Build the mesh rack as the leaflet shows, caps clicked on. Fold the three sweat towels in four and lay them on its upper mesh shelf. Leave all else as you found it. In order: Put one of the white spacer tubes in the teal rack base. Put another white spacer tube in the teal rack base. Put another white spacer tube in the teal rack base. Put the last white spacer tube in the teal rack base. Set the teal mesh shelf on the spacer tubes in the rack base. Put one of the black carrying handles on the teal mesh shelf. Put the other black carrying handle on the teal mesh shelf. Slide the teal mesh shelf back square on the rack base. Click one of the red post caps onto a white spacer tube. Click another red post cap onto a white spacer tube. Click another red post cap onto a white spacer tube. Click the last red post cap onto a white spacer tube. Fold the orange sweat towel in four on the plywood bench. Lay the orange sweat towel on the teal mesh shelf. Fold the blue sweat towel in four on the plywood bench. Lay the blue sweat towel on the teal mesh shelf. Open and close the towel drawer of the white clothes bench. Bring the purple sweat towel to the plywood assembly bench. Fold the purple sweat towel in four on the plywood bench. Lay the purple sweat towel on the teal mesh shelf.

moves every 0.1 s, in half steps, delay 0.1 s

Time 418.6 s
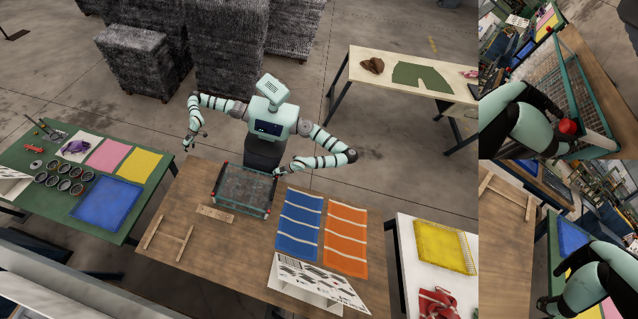C557 R425757435500600499423499436021t513516605i513563605m505537562e428727522 L569784403500600500600500501017t512481604i513440605m506463562e665729408

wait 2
Lt500499500i500502500
Lt500497500i500504500
Li500504500
Lt500496500i500504500
Lt500496500i500504500
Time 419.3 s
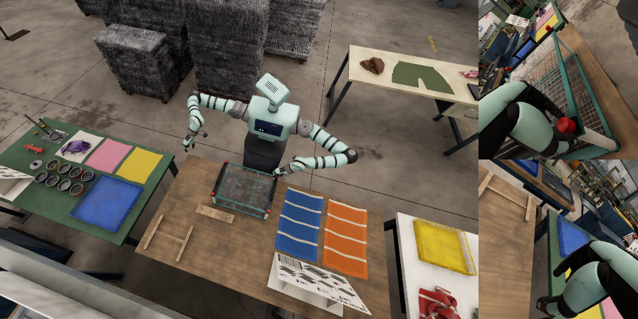C557 R425757435500600499423499436021t513516605i513563605m505537562e428727522 L569785403500600500600500501013t512479604i513443605m506463562e665730408

Li500504500
Lt500497500i500504500
Lt500497500i500499500
Lt500496500i500499500
Lt500496500
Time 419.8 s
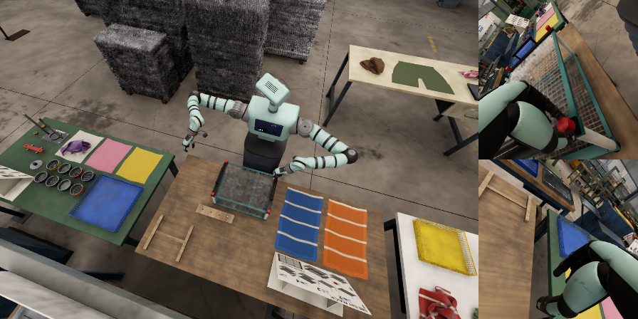C557 R425757435500600499423500436021t513516605i513563605m505537562e428727522 L569785403500600500600500501007t513474604i513446605m506463562e665730408

Lt500498499i500505499
Lt501494498i501509498m500500498
Li502510498m500500497
Lt501493498
Li501508498m500500497
L503498503
Lm500500497
hold
L502496501
L504494502m500500498
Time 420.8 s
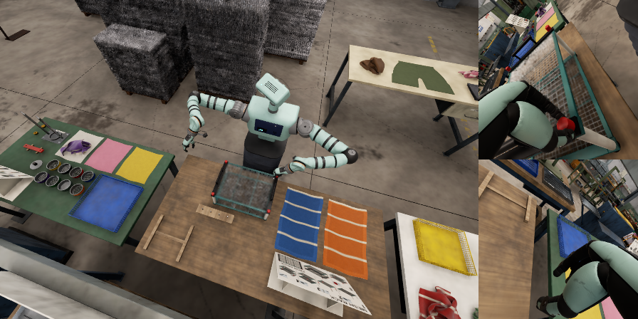C557 R425757435500600499423500436021t513516605i513563605m505537562e428727522 L569785403500600500600500501005t513473604i513447605m506463556e665730408

L503494503
L501494503
Lm500500498
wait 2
L501494503t501490497i502512496m500499499
L501492503t500488496i502514495
Lt501487496
L504492502
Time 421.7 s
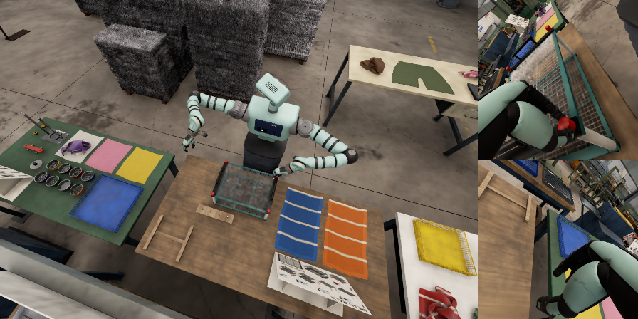C557 R425757435500600499423500436021t513516605i513563605m505537562e428727522 L569784403500600500600500501005t513473604i513447605m506462553e665729408

L503490503i502514495
L501490503t501488496
hold
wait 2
L503494503t500494498i501508498
L503498503t500499500i500499500
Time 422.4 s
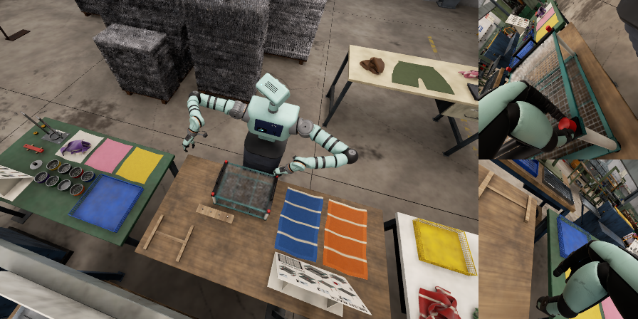C557 R425757435500600499423500436021t513516605i513563605m505537562e428727522 L569784403500600500600500501005t513472604i513447605m506462552e665729408

L501500503t500501500
L502500501t500502500i500499500
Lt500502500i500498500
Lt500503500i500497500
Lt500508500i500492500m500501504
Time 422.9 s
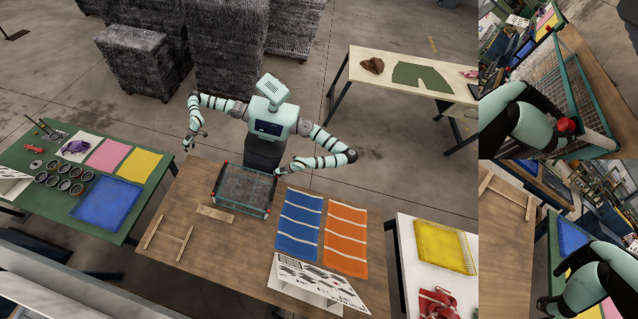C557 R425757435500600499423499436021t513516605i513563605m505537562e428727522 L570785403500600500600500501009t512475604i513444606m506462552e665730408

Lt500508500m500502506
Lm500502506
Li500499500m499500505
Lt500502500m499500504
hold
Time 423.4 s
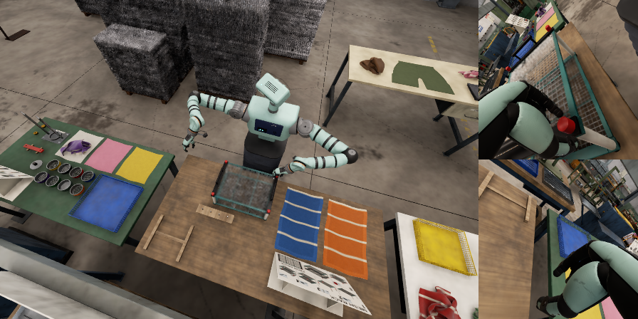C557 R425757435500600499423499436021t513516605i513563605m505537562e428727522 L570785403500600500600500501020t512483604i513437606m505464560e665730408

Re497514497 Lm500500502
Re494530493
R504496500e494528489 L501494503
R511496494500498500500 L501480503
R522498485500494500500 L501464498500498500500
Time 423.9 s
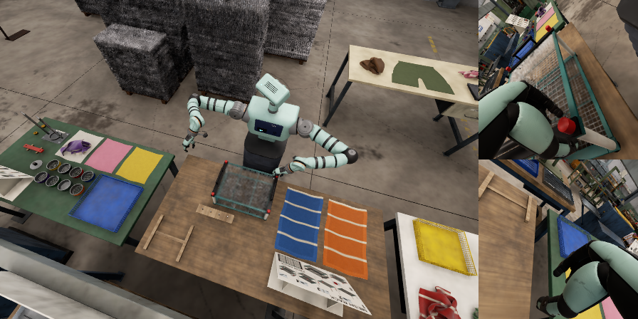C557 R426757434500600499423500436021t513516605i513563605m505537562e427732521 L569784403500600500600500501021t512484604i513437606m505464562e665730408

R538500473500490500500 L501444492500490500500
R549500462500490500500e501444468 L499430482500484500500
R552500459500488500500e493486449 L495436472500476500500
R553500458498488499500e486534437 L492450464500470500500
R557500455498486499500 L487468464500470500500
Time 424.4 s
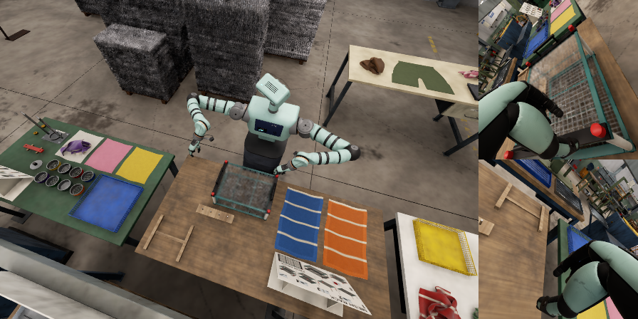C557 R437758425500600500430500429021t513516605i513563605m505537562e427724513 L568769397500600500599500516021t512484604i513437606m505464562e664722409

R557500455500486500500 L485482465499470502500
R558500455500486500500 L485490465499470502500
R558500457498486499500 L486492466500468500500
R556500456498486499500 L486494468500470500500
R556500456500486500500 L484496467497470501500
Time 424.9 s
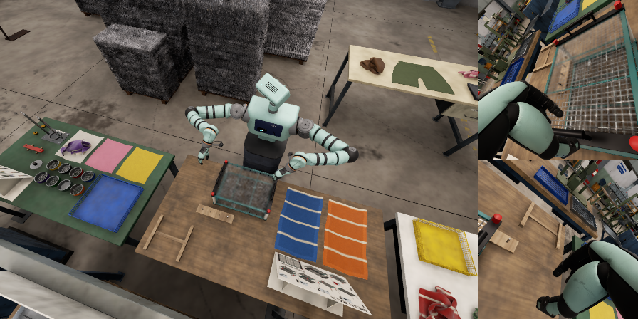C557 R452759412500600500440500420021t513516605i513563605m505537562e425734492 L564765387500600501589499545021t512484604i513437606m505464562e659720405

R556502456500486500500e516528428 L482496466497468501500
R555502458498488499500e521528431 L484494467500470500500
R555500458498488499500 L484494467500470500500
R558500457498486499500 L484494467498468499500
R555502458500486500500 L484494467497470501500
